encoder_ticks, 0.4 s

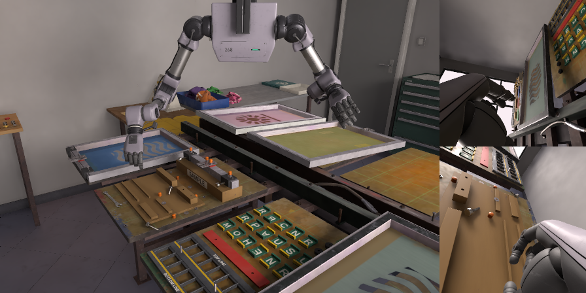R joints -8 28 100 34 -56 -9, 439 -396 69, -2 1 -100, 98 21 -2, 13, tips 15 27 109, 23 65 109, 5 44 74, -11 40 66, -27 38 59. L joints -24 35 132 -11 -51 4, 427 414 282, 42 53 -74, -90 36 -26, 96, tips 15 12 123, 26 -105 124, 5 -106 125, -16 -106 122, -40 -102 103. Torso joints 707. Base. Camera 1686 86 668, -92 -11 -36, -12 99 0
1961,2365,3185,2429,1413,1948,13,15,27,109,23,65,109,5,44,74,-11,40,66,-27,38,59,1775,2448,3551,1928,1464,2093,96,15,12,123,26,-105,124,5,-106,125,-16,-106,122,-40,-102,103,707,0,0,2048

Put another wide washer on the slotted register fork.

1961,2367,3185,2432,1415,1948,13,15,27,108,23,66,110,5,44,74,-11,40,66,-27,38,59,1778,2444,3552,1928,1462,2088,96,15,12,123,26,-105,124,5,-106,125,-16,-106,122,-40,-102,103,707,2,23,2064
